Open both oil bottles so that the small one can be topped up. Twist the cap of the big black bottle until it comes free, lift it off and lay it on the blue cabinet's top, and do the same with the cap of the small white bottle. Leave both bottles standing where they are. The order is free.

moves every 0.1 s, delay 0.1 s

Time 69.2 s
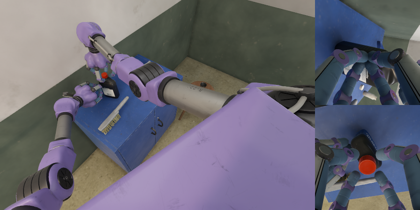C555 R420662416494599508600506497050t500465679i535501678m500535679r465500679 L406683408523545586440437549008t500513678i512501678m505486679r492498677

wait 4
Rt500505500i495499500m500494500r505500500
Rt500511500i489499500m500488500r511500500
Rt500511500i489500500m500488500r512500500
Rt500503499i496500498m500495498r505500498
Rt500510494i484500491m500484491r515500491
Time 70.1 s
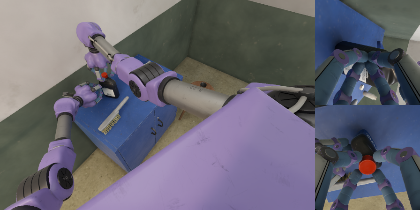C555 R420661416494599508600506497032t500474679i527500679m500525679r474500679 L406683408523545586440437549008t500513678i512501678m505486679r492498677

Rt500518489i473500484m500474484r526500484
R500500500t500522487i469500481m500470481r529500481 Lt500497499
R500506500t500517491i475499486m500476486r524500487 L501500502
R500514500 L501500504500499500500
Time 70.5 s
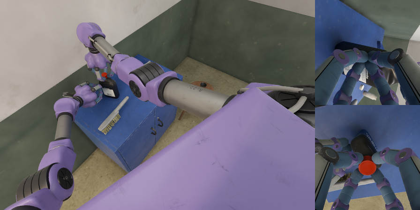C555 R420662415494599508600506497028t500476677i525500677m500523677r477500677 L406683408523545586440437549008t500513678i512501678m505486679r492498677

R501522498t500518490i473499485m501475485r525500486 L502499506t500497498
R503529496t500521488i469500481m500470481r530500482 L502500508499499501500
R503530495499496498500t500523486i466500478m500467478r533500479 L502501510
R503529494499490498500t500524485i464499477m500466477r534500478 L502501511498499500500r500502500
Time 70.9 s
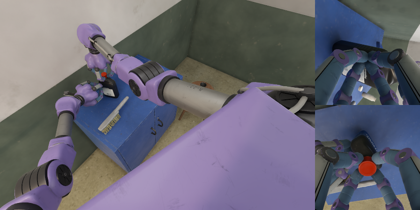C555 R419663417493599510600508497027t500476677i524501677m500522676r477500676 L406683411522545586440437549007t500513678i512501678m505486679r493498676

R503529492500475496500 L503501510t500489494i484499491m499517490r511502493
R504529490501459495500i465498477 L504500509t500481489i472499481m498530480r522503484
R503528489501451494500 L505501507499500500500t500478485i466499474m497536473r527503478
R502527490500449494500 Lm497535474r527503479
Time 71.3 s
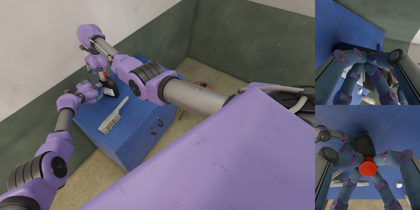C555 R419663417493599511595503530026t500477676i524507676m494521675r479494674 L406683413521546586439437549004t500510677i511501678m505487678r495497675

R502526490500458494500 Li467499475
R501524491499477497500i468485481m512470482r526511483 Lm496535475
Lm495535475
R502523492 L503500503i466499475
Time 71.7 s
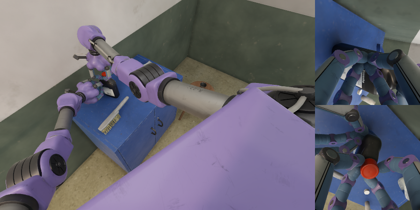C555 R419664417493599511566496575019t500479675i518519672m484518671r485487671 L407683414521547586439438549002t500510677i510501677m506488678r496497674

Lm495535474
R502523492
R502523492498499499500 Lm494536474
hold
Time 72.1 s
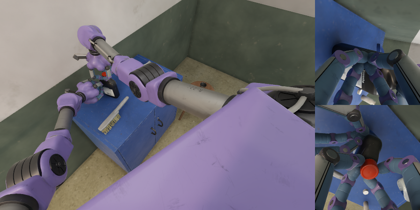C555 R419664417493599511565496575019t500479675i518519671m483518671r485487671 L407683414521547586439438549002t500510677i510501678m506488678r496497674

hold
hold
hold
Lt500482488i471498479m495531478r521503484
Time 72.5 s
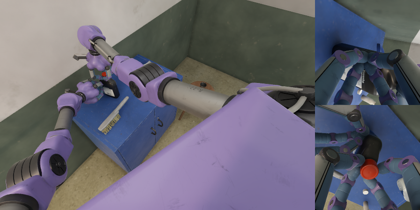C555 R419664417493599511565496576019t500479675i518520671m483518671r485487671 L407683414521547586439438549002t500510677i510501678m506489678r496497674

Lt500488492i479498486m495523485r513504490
R502522493 L502500502t500494496i488497493m496514492r505504497
R501517494498501499500 L500500498501501500500t500500499i497497499m496505498r496504502
R501511495498504499500 L499500493i497497499m497504498r495504502
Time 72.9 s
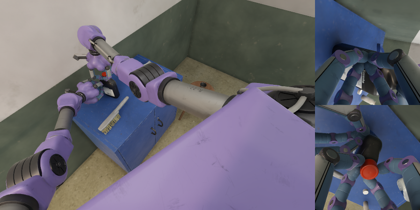C555 R419664417494599510565496576019t500479675i517520671m483518671r485486671 L407683414521547586439438549004t500512678i511502678m505488679r496498674

R501506496498506500500 L498501491501501500500t500499499i497497498
R501502498498508501500 L498502491
R501500499498507501500 L497501494501500499500
R501500499499505500500 L498501496501500499500m499504497
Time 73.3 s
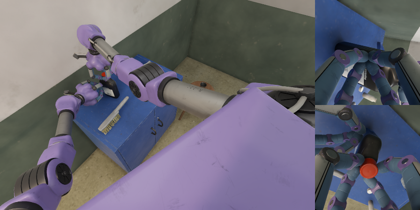C555 R419664416494599509572498569020t500478676i518518673m484518672r484486672 L406683410522546586440437549007t500514678i512502678m503487679r492500676

R500500500t500519489i475483485m516475486r523514486
R500500500500501500500t500515492i481484490m515482491r516514491 Li497498498
Rr517513491
Ri480486489
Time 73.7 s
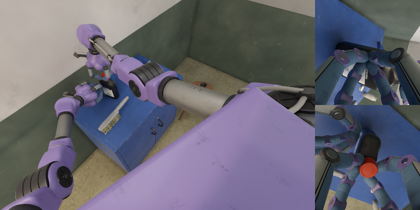C555 R419663416494599509575498567022t500477677i520516674m485518673r483486673 L406683409523545586440437549007t500514678i512501678m503487679r492500676

Rt500519488i474487484m512477486r522512486
R500501500t500522486i470488480m511473482r526512483
Rt500524485i468489478m511471481r528512481
hold
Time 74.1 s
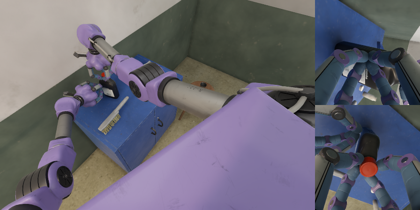C555 R419663416494599509575499567021t500477677i520515674m486518673r483487673 L406683409523545586440437549007t500514678i512501678m503487679r492500676

Rt500520488i473488483m511476485r522511486
Rt500515491i479488488m511482490r516511491 Lm499505498
hold
Ri479489488
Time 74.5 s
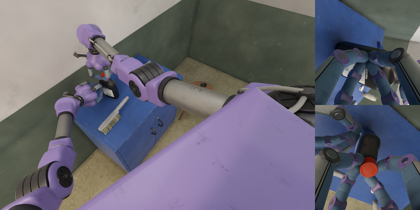C555 R419663416494599509574499567021t500477677i520516674m485518673r483486673 L406683409523545586440437549007t500514678i512501678m503487679r491500676

Rt500518489i475489485m510478487r520511487
Rt501521487i472490482m510475484r524511485
Rt501523485i469490479m510472481r527511482
Rt501520488i473490483m510477485r522510486
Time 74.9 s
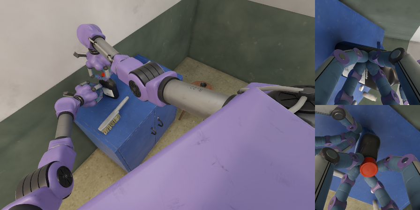C555 R419663416494599509574499567021t500477677i520516674m485518673r484486673 L406683409523545586440437549007t500514678i512501678m502487679r491500676

Rt501515492i480490489m510482491r516510491
Rt501515492
Rt501515491 Lm500505498
Rt501518489i477489486m511478487r520510488
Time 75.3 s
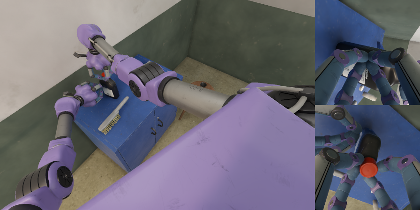C555 R419663416494599509575499567021t500477677i519517673m484518673r483486673 L406683409523545586440437549007t500514678i512501678m502487679r491500676

Rt501521487i473489483m510475484r524510485 Li496498499
Rt501523485i470489480m511472481r527510482
Rt501519488i475490484m510477485r522510486
Rt501515491i481490489m511483491r516510491
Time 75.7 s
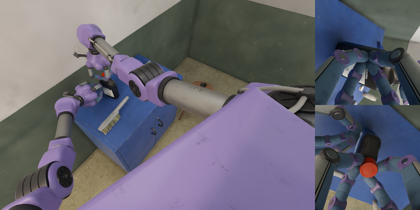C555 R420663416494599509574499567020t500478676i518518673m483517673r484486673 L406683409523545586440437549007t500514678i512501679m502488679r491500676

Rt501515492i482489490
Rt501515492
hold
Rt501517490i479489488m511481489r518510489
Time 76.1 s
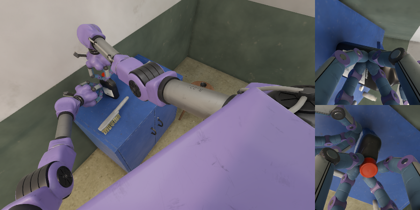C555 R419663416494599509575499567021t500477677i518518673m484517673r483486673 L406683409523545586440437549007t500514678i511501679m502488679r491500676

Rt501519488i476489485m511477486r522510486
Rt501519488
Rt501515491i481490490m511483491r516510491
hold
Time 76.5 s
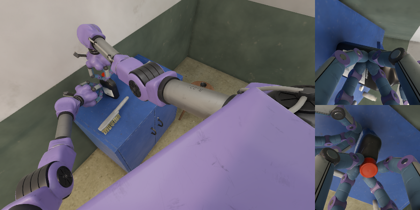C555 R419663416494599509575499567020t500478677i518518673m483517673r484486673 L406683409523545586440437549007t500514678i511501679m502488679r491500676

Rt501515491
Rt501518489i477490486m510479487r520510487
Rt501515491i481490489m510482490r516510490
Rt501515491
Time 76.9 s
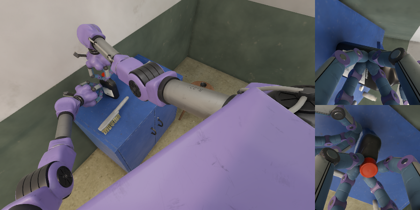C555 R419663416494599509575499567020t500478677i518518673m483517673r484486673 L406683409523545586440437549007t500514678i511501679m502488679r491500676

Rt501515491
Rt501515491
Rt501516490i479490487m510481489r518509489 Li497498498
Rt501516491i480490489m510482490r517509490
